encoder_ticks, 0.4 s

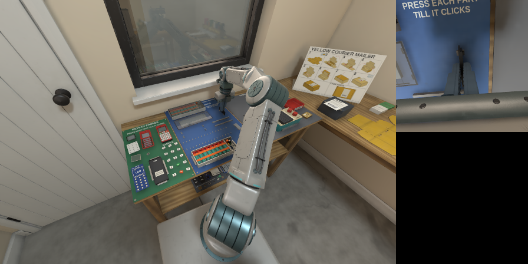R joints 49 52 41 69 -33 70 -12, 623 -291 30, 1 0 -100, 7 -100 0, 5. Torso joints 357. Base. Camera -2 120 586, 64 -25 -72, -37 -93 0
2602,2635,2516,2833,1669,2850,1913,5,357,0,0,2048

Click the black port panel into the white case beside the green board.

2602,2632,2517,2830,1671,2855,1912,0,357,0,0,2048
